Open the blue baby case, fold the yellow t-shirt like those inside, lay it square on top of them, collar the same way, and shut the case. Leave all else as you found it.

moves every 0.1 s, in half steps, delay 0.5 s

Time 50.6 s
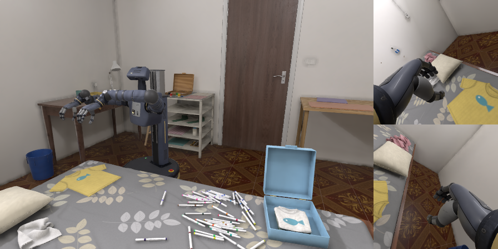C516 R284610659483597482433476430051t515514624i521580625m504580625r488581622l473583609e282593758 L342600603479595477566531568052t515487624i521420626m504420625r487419622l472417609e448561612

B506501529
R499500502 L499500502 B504501522
B502501516
R497498503500502500500 L497500503 B501501509
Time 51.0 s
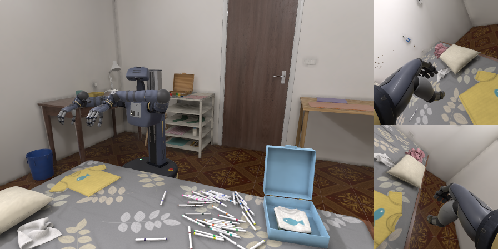C516 R297610632486597480447476419051t515514624i521580625m504580625r488581622l473583609e277593727 L364600588483595474553531579052t515487624i521420626m504420625r487419622l472417609e468561615

hold
hold
hold
R500500500 L500500500 B500500500
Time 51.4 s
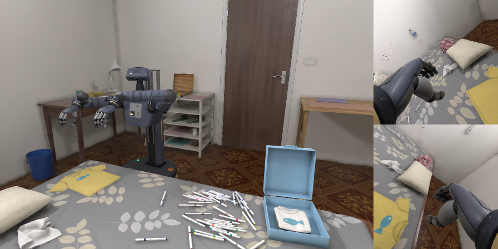C516 R304610622488597479453476415051t515514624i521580625m504580625r488581622l473583609e277593716 L374600583485595473547531583052t515487624i521420626m504420625r487419622l472417610e474561617

R498508496 L497510497
R497520492501500498500 L491522495501500498500
R496534486504500498500 L484536491504500498500
R495542482504500498500 L481548488505500497500
